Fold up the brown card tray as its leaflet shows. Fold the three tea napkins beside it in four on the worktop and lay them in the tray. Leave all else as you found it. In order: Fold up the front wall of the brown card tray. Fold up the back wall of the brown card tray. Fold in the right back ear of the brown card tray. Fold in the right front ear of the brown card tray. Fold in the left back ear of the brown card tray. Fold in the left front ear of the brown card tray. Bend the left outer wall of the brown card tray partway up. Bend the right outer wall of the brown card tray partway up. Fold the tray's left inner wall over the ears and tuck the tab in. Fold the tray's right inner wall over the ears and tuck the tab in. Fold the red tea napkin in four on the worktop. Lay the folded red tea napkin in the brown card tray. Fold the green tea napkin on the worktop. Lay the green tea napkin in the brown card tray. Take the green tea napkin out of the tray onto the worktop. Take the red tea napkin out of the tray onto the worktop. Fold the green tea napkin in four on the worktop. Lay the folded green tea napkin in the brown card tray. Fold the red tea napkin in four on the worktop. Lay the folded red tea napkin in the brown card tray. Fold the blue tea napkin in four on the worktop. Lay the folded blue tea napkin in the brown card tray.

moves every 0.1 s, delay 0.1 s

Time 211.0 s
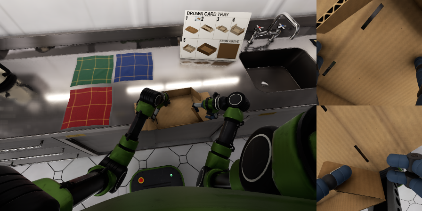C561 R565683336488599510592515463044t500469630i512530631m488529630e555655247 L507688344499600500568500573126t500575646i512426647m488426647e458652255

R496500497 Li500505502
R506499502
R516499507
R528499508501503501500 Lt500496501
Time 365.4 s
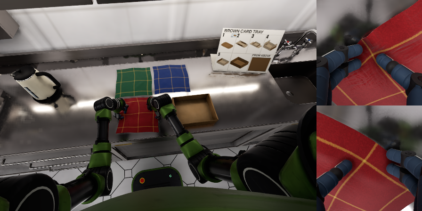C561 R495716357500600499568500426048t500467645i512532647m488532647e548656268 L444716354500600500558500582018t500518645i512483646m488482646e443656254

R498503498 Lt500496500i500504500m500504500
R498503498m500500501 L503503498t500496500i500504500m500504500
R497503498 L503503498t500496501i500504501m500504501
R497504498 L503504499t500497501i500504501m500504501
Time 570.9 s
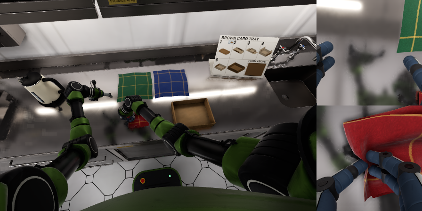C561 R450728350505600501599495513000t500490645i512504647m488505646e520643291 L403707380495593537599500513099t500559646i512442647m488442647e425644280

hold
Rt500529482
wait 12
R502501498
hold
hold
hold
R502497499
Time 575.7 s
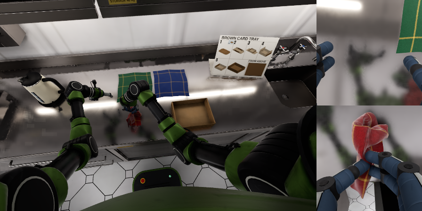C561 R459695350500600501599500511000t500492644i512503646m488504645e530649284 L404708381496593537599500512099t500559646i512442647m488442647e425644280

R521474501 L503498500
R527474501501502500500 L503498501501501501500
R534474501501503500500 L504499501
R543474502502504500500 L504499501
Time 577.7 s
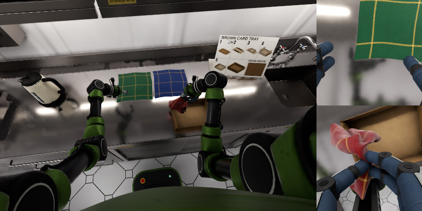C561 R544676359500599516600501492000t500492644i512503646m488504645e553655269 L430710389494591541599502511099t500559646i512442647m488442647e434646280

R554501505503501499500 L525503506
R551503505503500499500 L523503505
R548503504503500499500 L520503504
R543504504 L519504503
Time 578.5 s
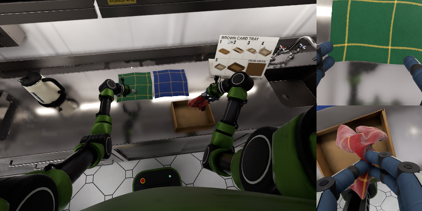C561 R573681364501598521600501491000t500492644i512503646m488504645e559657275 L445716395494591542600502509099t500559646i512442647m488442647e438648285

R514507500 L513504503
R510508499501499500500 L511504502
R508510499 L511504501
R506512499500497499500 L510504501
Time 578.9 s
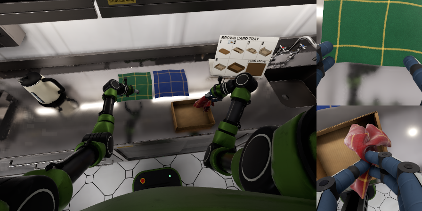C561 R578684364501598522600501491000t500492644i512503646m488504645e561657276 L449717396493590542600503509099t500559646i512442647m488442647e440647287

R505514499 L510504502
R504515499499496500500 L509504502
R503515499499496500500 L509504502
R502515498499495500500 L508503501500500501500
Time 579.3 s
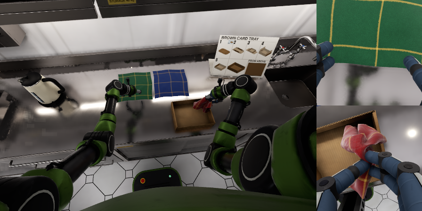C561 R580688364501598521600500494000t500492644i512503646m488504645e561657276 L452719397493590542600503509099t500559646i512442647m488442647e441646288

R501514498499496500500 L508503500
R501510498 L505502500
R500506499500498500500
hold
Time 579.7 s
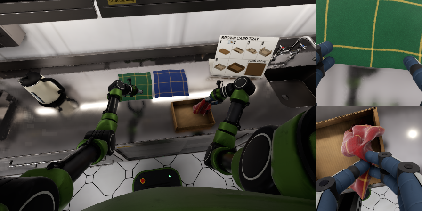C561 R581693364500598520600501499000t500492644i512503646m488504645e561656276 L454720398492590542599504509099t500559646i512442647m488442647e442646289

R499500499
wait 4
R498499499 L498500498
hold
hold
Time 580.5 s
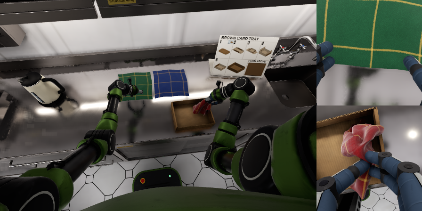C561 R581693364500598520600501499000t500492644i512503646m488504645e561656276 L454720398492590542599504509099t500559646i512442647m488442647e442645289

hold
hold
hold
R499492498501502500500 L496495497499500499500t500494500i500506500m500506500
R499486498502503500500 L492492496498500499500t500488500i500511500m500512500
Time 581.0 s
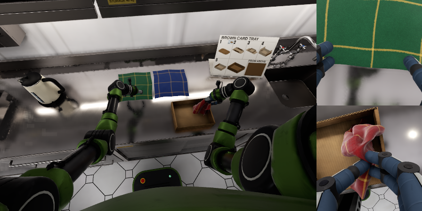C561 R580693364500598520600501499000t500492644i512503646m488504645e561656276 L454720398492590542599504509099t500559646i512442647m488442647e442645289

R498480499503505500500 L488488495t500488500i500511500m500512500
R497478499503505500500 L486487494497500499500t500489500i500511500m500512500
R496477500503505499500 L486486494t500489500i500511500m500511500
R496477500503504499500 L485486494497499499500t500496500i500502500m500503500
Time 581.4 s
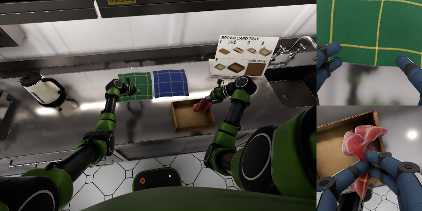C561 R580688364501597523600501495000t500492644i512503646m488504645e561657275 L451718397493591540600504509074t500546646i512454647m488455647e441646288

R495478501503504499500 L485486493497499499500t500486498i500510499m500511499
R494478502503504500500 L485485494497499499500t500498500i500502500m500502500
R493479502 L485485493496500499500t500487498i500512499m500511499
R491479503502503500500 L484486493496500499500t500504500i500501500m500498500
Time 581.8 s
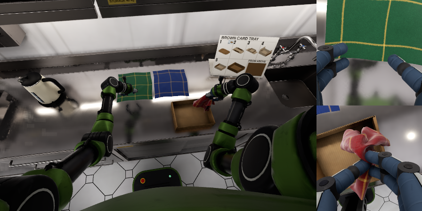C561 R579681365503597526600500491000t500492644i512503646m488504645e561657275 L447713395494593537599503510054t500535645i512463647m488465646e439647287

R488480504 L483486492496500499500i500499500
R483481505 L483488492496499499500
R475482506500499500500 L482489491496499499500
R467482508499498500500 L483491491
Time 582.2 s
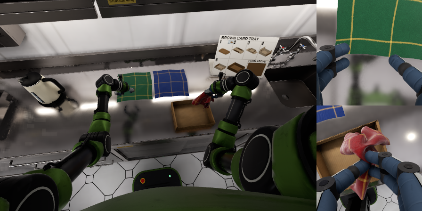C561 R575675366503596527599500488000t500492644i512503646m488504645e560657276 L442709393495594533599502510056t500537645i512464647m488464646e437647287

R457482510 L483493490497499499500
R450483512498497500500 L483495490497499499500
R444486514 L483496490496499499500
R440489514498497501500 L483497490496500499500
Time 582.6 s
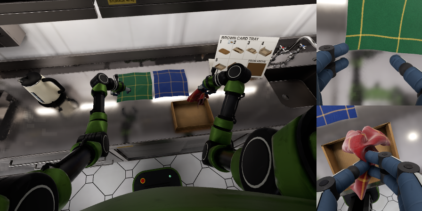C561 R564670370503597526600500490000t500492644i512503646m488504645e559656279 L437707390495595530599501511058t500538645i512463647m488463646e435647286

R438492514498497501500 L482497490496500499500
R438495514498496501500 L483497490496499499500
R437498514497496501500 L483496489496499499500
R436499515497495501500 L483496489496499499500
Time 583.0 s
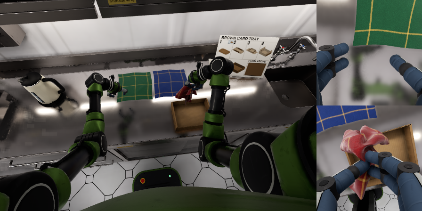C561 R544665373502597524600500495000t500492644i512503646m488504645e555652283 L430704385496597526599501512058t500538645i512463647m488463646e433644283

R434500514497495501500 L484497489
R433500514497495500500 L485497489497499499500
R434500514497495500500 L485498490497499500500
R436500514497495500500 L486498490497499499500
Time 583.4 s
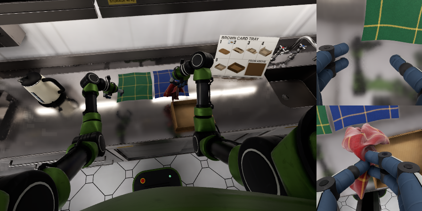C561 R524665377500598520600500500000t500492644i512503646m488504645e549650289 L425703381497597522599500513058t500538645i512463647m488463646e432644283

R439500513496495501500 L487498490497500500500
R443501512497495501500 L488498490497500499500
R448501511497495501500 L489498490497500500500
R452502510498496500500 L490498491
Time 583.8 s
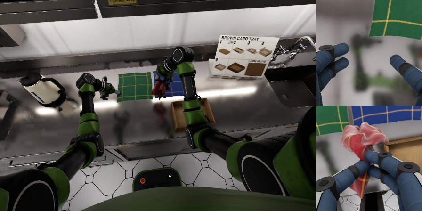C561 R505665382500599516600500505000t500492644i512503646m488504645e542646297 L421703379497598519599500514058t500538645i512463647m488463646e430644282

R457502510498496500500 L491498492498499500500
R462503509498497500500 L492498492
R466505508498497500500 L493498492498499499500
R469507507499497501500 L493499492
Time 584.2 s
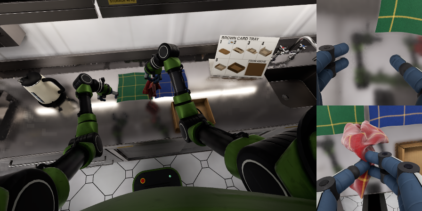C561 R490666385499599513600500509000t500492644i512503646m488504645e536641303 L418702376498599517599500515058t500538645i512463647m488463646e429644282

R472508507499497501500 L494499493
R474509506 L495499493499500500500
R476509506499497500500 L495499494499500500500
R478510505 L496499494
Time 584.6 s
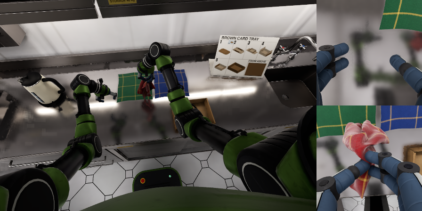C561 R481669388498599511599500512000t500492644i512503646m488504645e531638306 L416702374498599515599499515058t500538645i512463647m488463646e428644281

R479510505 L496499494499500500500
R482509504500498500500 L497499494499500500500
R488507502
R493503501
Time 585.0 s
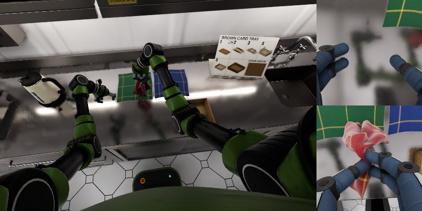C562 R480675386499599510599500514000t500492644i512503646m488504645e533638306 L420705369499599514599499515058t500538645i512463647m488463646e434647277

hold
hold
hold
hold
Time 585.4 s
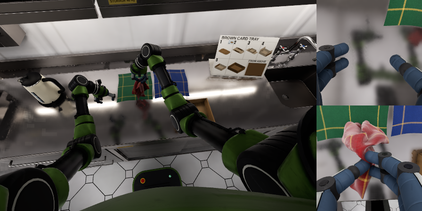C562 R478676387499599510599500516000t500493644i512503646m488504645e532637306 L420705369499599514599499515058t500538645i512463647m488463646e434648277

hold
R502499499
R503499499 L502499499
hold
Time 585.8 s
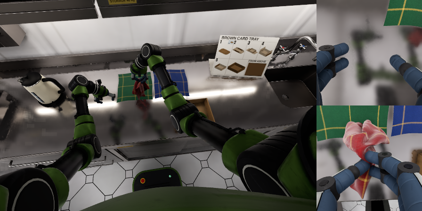C561 R472673390499599510599500516000t500493644i512503646m488504645e527634310 L414702372499599514599499515058t500538645i512463647m488463646e428645280

hold
hold
hold
hold
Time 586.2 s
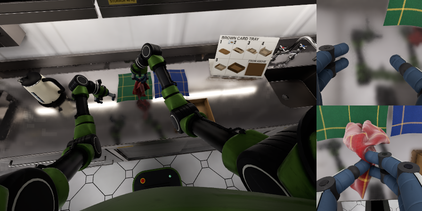C561 R472673390499599510599500516000t500493644i512503646m488504645e527634310 L414702372498599514599499515058t500538645i512463647m488463646e428645280

hold
hold
hold
hold
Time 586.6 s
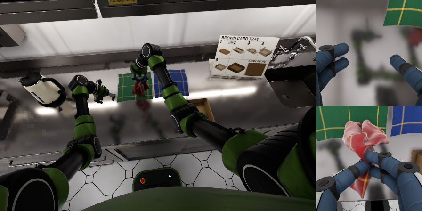C561 R472673390499599510599500516000t500493644i512503646m488504645e527634310 L414702372499599514599499515058t500538645i512463647m488463646e428645280

hold
R501504497
R500509497
R500513495499500500500
